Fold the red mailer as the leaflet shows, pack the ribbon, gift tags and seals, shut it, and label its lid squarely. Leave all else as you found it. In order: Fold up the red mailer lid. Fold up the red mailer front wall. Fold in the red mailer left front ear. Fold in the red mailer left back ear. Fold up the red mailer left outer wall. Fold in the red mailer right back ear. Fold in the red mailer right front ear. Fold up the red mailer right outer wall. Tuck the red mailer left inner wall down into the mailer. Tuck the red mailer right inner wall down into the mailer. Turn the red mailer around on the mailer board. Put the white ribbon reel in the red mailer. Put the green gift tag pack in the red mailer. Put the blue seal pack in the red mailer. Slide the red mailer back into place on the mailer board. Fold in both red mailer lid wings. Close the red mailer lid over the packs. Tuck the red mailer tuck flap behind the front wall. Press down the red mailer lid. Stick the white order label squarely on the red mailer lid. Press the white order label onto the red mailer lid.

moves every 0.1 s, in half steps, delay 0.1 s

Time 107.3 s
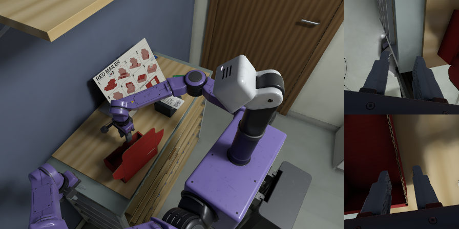C551 R449746411500600500424500565034e529676434 L415732338517597519563474573036e450643265

hold
R502500499
hold
hold
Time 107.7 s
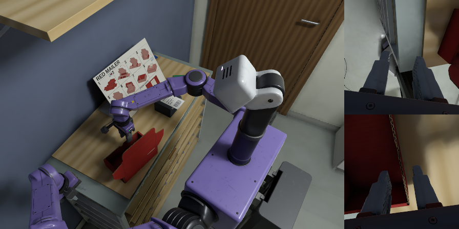C551 R450746410500600500424500565034e529676434 L415732337517597519563474573036e450643264

R501520502
R501542502
R502562501
R502562499500500500466
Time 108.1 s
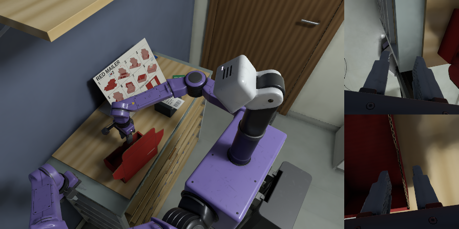C551 R450750410500600500424500565034e529677434 L415732337517597519563474573036e450643265

R502544499
hold
R500510500
hold
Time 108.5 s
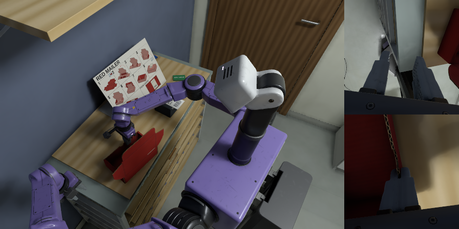C551 R450756410500600500424500565002e528681433 L415732337517597519563474573036e450643265

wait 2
R500504500
R501498502500502500500
R508494508500512500500
R519492516500524500500
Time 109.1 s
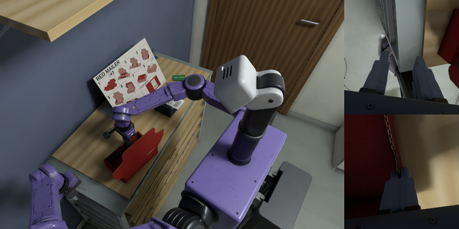C551 R450756411500600500425500567002e529681434 L415732337517597519563474573036e450644265

R534492526500540500500
R548494531500554500500
R559498536500570500500
R567500533500578500500e560508554
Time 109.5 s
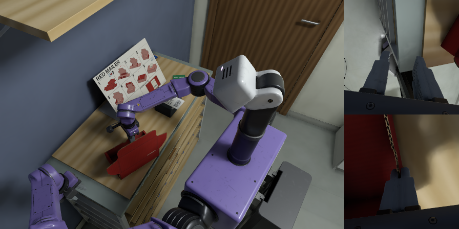C551 R457755415499600501448499585002e535680441 L415732337517597519563474573036e450644264

R571500530498584499500
R571500524498584499500
R569498518499586498500
R567500511500586500500
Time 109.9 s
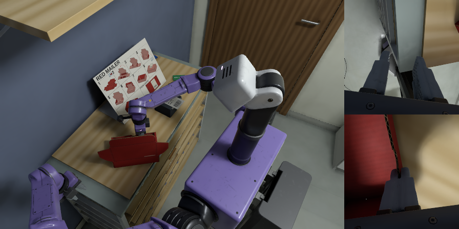C551 R468755420500600500489500599002e544681448 L415732337517597519563474573036e450643265

R563500503500586500500
R558500499500586500500
R550500495499586498500
R545500490499586498500
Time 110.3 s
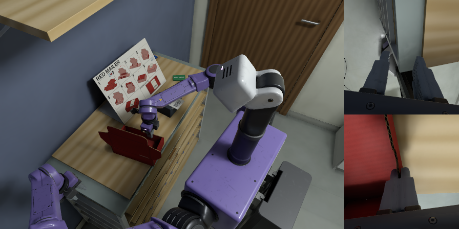C551 R479755420499600500546500589002e555683454 L415732337517597519563474573036e450643265

R540500487500586500500e532524510
R533500485500584500500
R526500482500584500500
R520500482500586500500
